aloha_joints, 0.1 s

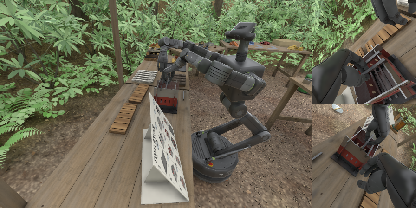R joints 113 41 -91 78 127 -77 -48, 538 -154 218, -1 0 -100, 8 100 0, 15, tips 15 32 125, 21 62 126, 5 61 125, -12 62 121, -28 64 109. L joints 120 23 -96 102 74 -78 67, 525 23 202, 3 11 -99, -97 23 -1, 3, tips 15 -39 125, 23 -57 125, 6 -57 126, -10 -43 56, -22 -41 51. Torso joints 208. Base. Camera 653 953 644, -4 -83 -56, -100 3 4
[2.093, 0.401, -1.683, 1.777, 1.290, -1.363, 1.163, 0.03, 0.015, -0.039, 0.125, 0.023, -0.057, 0.125, 0.006, -0.057, 0.126, -0.010, -0.043, 0.056, -0.022, -0.041, 0.051, 1.973, 0.716, -1.591, 1.359, 2.218, -1.336, -0.844, 0.15, 0.015, 0.032, 0.125, 0.021, 0.062, 0.126, 0.005, 0.061, 0.125, -0.012, 0.062, 0.121, -0.028, 0.064, 0.109, 0.208, 0.000, 0.000, 0.000]

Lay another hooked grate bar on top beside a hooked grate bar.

[2.090, 0.402, -1.685, 1.778, 1.286, -1.360, 1.165, 0.00, 0.016, -0.056, 0.118, 0.021, -0.047, 0.122, 0.006, -0.048, 0.121, -0.011, -0.043, 0.055, -0.021, -0.041, 0.051, 1.973, 0.717, -1.591, 1.359, 2.218, -1.336, -0.844, 0.15, 0.015, 0.032, 0.125, 0.021, 0.062, 0.126, 0.005, 0.062, 0.125, -0.012, 0.062, 0.121, -0.028, 0.064, 0.109, 0.208, 0.000, 0.000, 0.000]
